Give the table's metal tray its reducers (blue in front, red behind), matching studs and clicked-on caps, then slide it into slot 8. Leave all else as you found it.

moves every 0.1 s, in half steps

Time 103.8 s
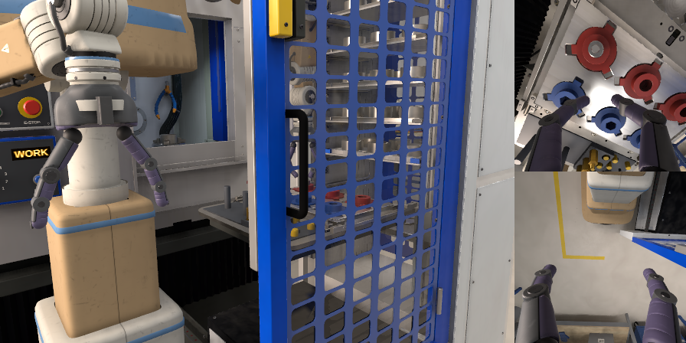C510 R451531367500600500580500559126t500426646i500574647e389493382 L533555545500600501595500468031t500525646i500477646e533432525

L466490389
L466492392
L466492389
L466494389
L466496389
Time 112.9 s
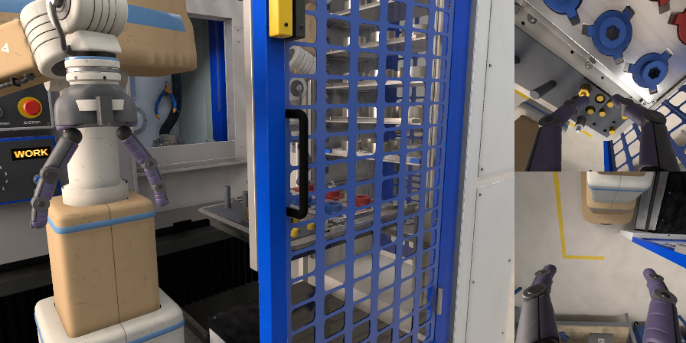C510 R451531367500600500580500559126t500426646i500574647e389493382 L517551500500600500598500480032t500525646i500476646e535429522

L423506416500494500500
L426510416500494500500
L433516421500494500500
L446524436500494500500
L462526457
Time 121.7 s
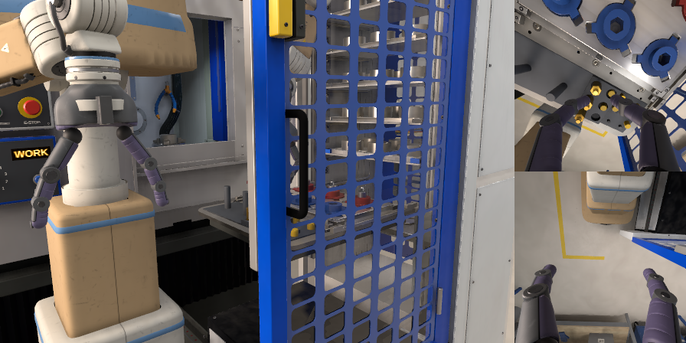C510 R451531367500600500580500559126t500426646i500574647e389493382 L511551501500600500593500464030t500523646i500477647e534430523

L471552491500506500500
L487532498
L494510500
hold
hold
hold
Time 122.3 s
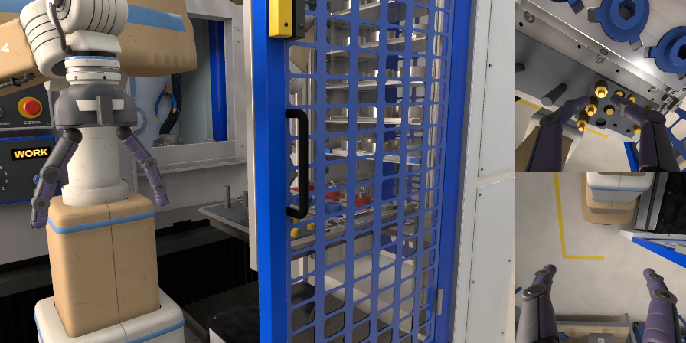C510 R451531367500600500580500559126t500426646i500574647e389493382 L509557500500600500593500462030t500523646i500477647e531440526

hold
L499498501
L500498500
L500498500
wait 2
L497514500
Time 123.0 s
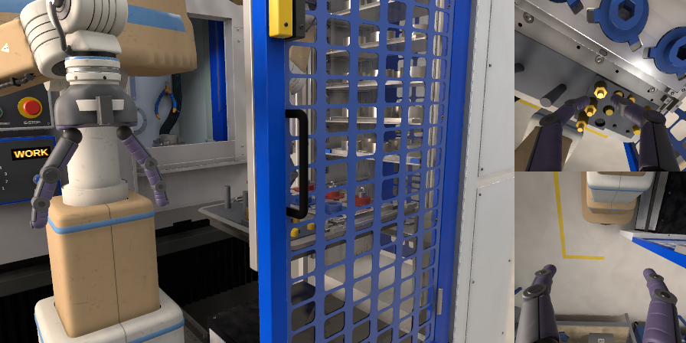C510 R451531367500600500580500559126t500426646i500574647e389493382 L510557500500600500593500462030t500523646i500477647e531440526

L499532501499502499500
L499538501
L499534501
L497518500
L497506500
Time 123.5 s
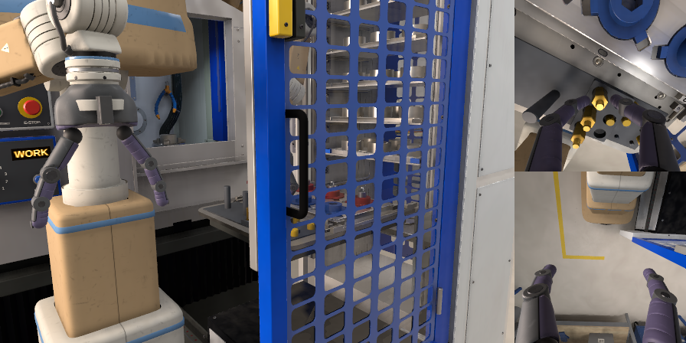C510 R451531367500600500580500559126t500426646i500574647e389493382 L510565500500600500592500462030t500523646i500477647e527447528

hold
Lt500495500i500505500
hold
Lt500495500i500505500
Lt500496500i500505500
Lt500491497i500514495
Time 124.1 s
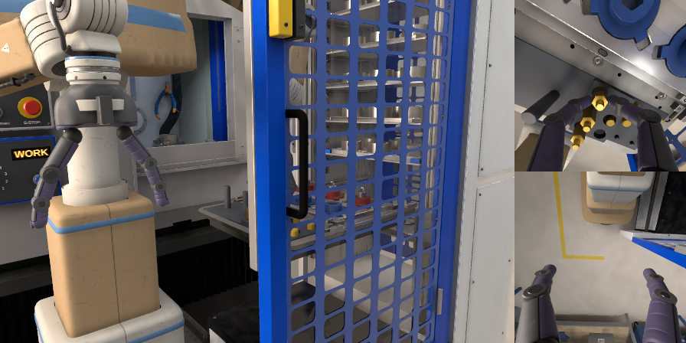C510 R451531367500600500580500559126t500426646i500574647e389493382 L510565500500600500592500462019t500518646i500482647e527448528

Lt500479490i500532483
L497494500t500470482i500543470
L497478500t500472484i500540474
L497458505t500471484i500542473
L498444528t500470482i500544470
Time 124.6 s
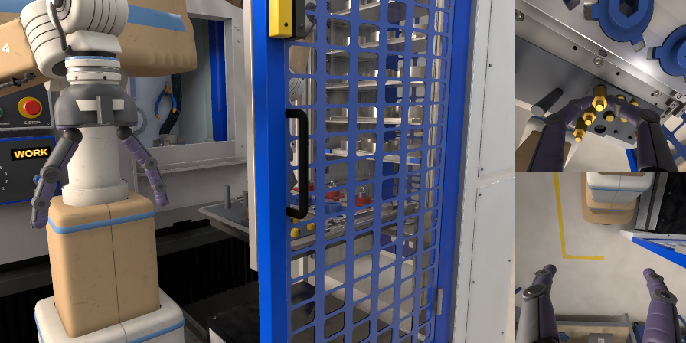C510 R451531367500600500580500559126t500426646i500574647e389493382 L510562501500600500592500462015t500515645i500484646e529444527

L501440555t500469482i500545469
L503452585
L505464605500502500500
L507476617
L508486621
